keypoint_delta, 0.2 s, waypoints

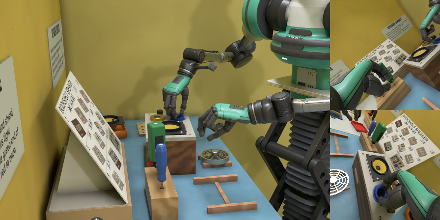R 38 439 1374, -2 100 0, -68 -1 -73, 30, tips 14 23 124, 24 69 125, 6 68 124, -10 40 66, -21 39 60. L 113 403 1061, -57 81 15, 78 59 -20, 10, tips 15 -34 125, 24 -60 126, 6 -59 126, -10 -40 66, -22 -39 60. Base. Camera 593, 0 30 96, 100 2 0

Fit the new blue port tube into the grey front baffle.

R499508502501500497507501504t501502500i500498500m500502502r500500501l500499500 L497500500505503499498498501t500500500i500500500m500500500r500500500l500500500 B500500500
